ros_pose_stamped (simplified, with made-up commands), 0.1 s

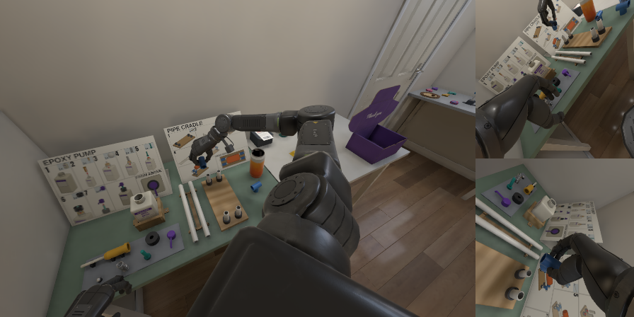R 446 -460 192, 21 -11 -97, 63 78 5, 21, tips 15 30 124, 23 66 125, 6 66 125, -10 42 56, -22 42 51. L 328 24 139, 9 -15 -98, -49 85 -17, 35, tips 15 -22 124, 24 -72 126, 6 -72 125, -10 -40 66, -21 -39 59. Base. Head -59 42. Camera 33 -74 706, 38 -63 -67, -86 -51 0
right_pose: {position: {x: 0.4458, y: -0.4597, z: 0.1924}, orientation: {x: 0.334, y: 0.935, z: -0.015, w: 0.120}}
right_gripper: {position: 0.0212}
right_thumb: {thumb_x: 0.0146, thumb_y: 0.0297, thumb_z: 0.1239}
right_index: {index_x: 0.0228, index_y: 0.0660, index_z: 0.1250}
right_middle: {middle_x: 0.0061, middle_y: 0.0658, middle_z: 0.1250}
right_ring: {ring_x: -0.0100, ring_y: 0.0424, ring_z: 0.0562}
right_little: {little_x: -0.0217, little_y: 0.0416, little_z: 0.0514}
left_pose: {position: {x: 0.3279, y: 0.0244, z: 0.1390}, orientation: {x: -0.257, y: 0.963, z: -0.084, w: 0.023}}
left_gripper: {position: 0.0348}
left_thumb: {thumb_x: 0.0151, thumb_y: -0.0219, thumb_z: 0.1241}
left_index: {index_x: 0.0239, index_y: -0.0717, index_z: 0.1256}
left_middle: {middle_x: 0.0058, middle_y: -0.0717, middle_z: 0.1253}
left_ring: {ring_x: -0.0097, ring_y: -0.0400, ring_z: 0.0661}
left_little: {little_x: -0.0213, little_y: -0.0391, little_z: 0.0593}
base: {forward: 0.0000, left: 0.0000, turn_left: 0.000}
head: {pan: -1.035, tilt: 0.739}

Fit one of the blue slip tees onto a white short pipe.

right_pose: {position: {x: 0.4259, y: -0.5027, z: 0.1669}, orientation: {x: 0.307, y: 0.951, z: -0.009, w: 0.043}}
right_gripper: {position: 0.0066}
right_thumb: {thumb_x: 0.0184, thumb_y: 0.0657, thumb_z: 0.1079}
right_index: {index_x: 0.0208, index_y: 0.0466, index_z: 0.1182}
right_middle: {middle_x: 0.0053, middle_y: 0.0473, middle_z: 0.1169}
right_ring: {ring_x: -0.0105, ring_y: 0.0419, ring_z: 0.0566}
right_little: {little_x: -0.0211, little_y: 0.0407, little_z: 0.0522}
left_pose: {position: {x: 0.3279, y: 0.0244, z: 0.1389}, orientation: {x: -0.257, y: 0.963, z: -0.083, w: 0.022}}
left_thumb: {thumb_x: 0.0153, thumb_y: -0.0214, thumb_z: 0.1241}
left_index: {index_x: 0.0237, index_y: -0.0721, index_z: 0.1256}
left_middle: {middle_x: 0.0058, middle_y: -0.0716, middle_z: 0.1253}
left_ring: {ring_x: -0.0098, ring_y: -0.0402, ring_z: 0.0654}
left_little: {little_x: -0.0210, little_y: -0.0389, little_z: 0.0587}
base: {forward: 0.0000, left: -0.0002, turn_left: 0.000}
